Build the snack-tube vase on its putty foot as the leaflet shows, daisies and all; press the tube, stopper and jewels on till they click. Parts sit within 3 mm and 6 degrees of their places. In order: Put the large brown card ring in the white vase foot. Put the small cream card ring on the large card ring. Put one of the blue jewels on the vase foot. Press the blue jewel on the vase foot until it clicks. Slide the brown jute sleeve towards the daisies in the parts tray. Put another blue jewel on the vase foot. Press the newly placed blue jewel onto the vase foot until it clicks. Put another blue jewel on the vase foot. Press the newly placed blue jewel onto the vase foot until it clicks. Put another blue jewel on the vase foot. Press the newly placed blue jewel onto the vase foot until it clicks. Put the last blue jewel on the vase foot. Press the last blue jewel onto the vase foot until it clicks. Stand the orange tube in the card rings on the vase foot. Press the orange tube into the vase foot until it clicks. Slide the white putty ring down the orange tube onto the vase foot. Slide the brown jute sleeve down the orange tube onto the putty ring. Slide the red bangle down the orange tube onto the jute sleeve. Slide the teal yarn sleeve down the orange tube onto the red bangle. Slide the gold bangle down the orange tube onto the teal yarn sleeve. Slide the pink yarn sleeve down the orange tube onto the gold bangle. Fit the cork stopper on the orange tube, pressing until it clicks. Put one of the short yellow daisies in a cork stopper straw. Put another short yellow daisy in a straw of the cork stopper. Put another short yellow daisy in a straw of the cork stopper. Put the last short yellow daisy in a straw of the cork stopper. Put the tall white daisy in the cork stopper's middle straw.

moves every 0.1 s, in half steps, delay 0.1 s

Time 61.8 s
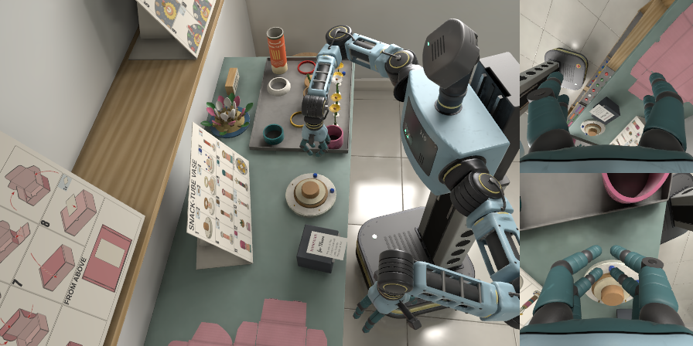C554 R507814495499600499595500470016t519484631i519516631m481516631r481484631e535760564 L538765333500600500411500454112t519566631i519434631m481434631r481566631e606744327

R508454638501484498500r500497500
R511460641501484498500m500501500
R514462641503484500500
R518462642503484500500
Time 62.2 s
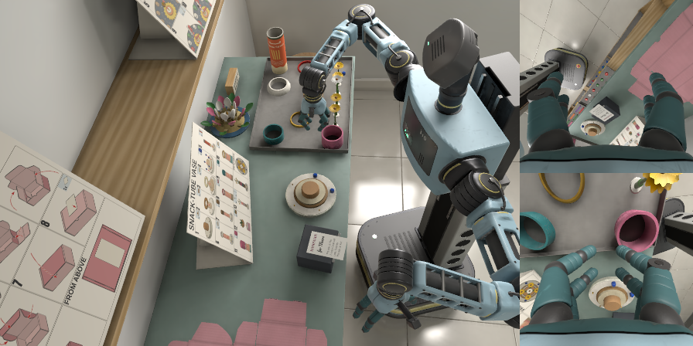C554 R508807517500600499598500478026t519479631i519521631m481521631r481479631e555750575 L537765333500600500411500454112t519566631i519434631m481434631r481566631e606744327

R520462640503486500500m500499500
R525462640500486500500t500501500i500499500r500501500e611464505
R529464638500486500500
R536464636500484500500
